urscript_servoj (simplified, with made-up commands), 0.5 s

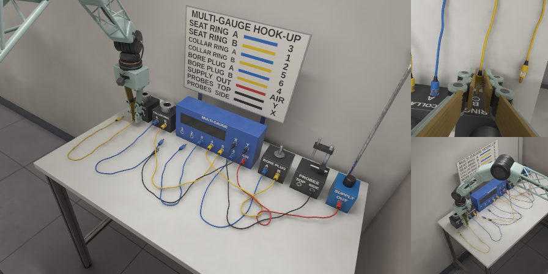R joints -22 64 70 0 46 23, 927 366 52, 0 0 -100, 0 100 0, 13. Torso joints 239. Base. Camera 193 -384 754, 70 37 -62, 52 -85 8
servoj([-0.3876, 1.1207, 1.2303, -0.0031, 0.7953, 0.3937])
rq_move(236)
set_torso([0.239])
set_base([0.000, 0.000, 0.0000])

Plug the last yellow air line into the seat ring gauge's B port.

servoj([-0.3815, 1.1329, 1.1956, -0.0004, 0.8122, 0.3857])
rq_move(254)
set_base([0.000, 0.000, -0.0001])
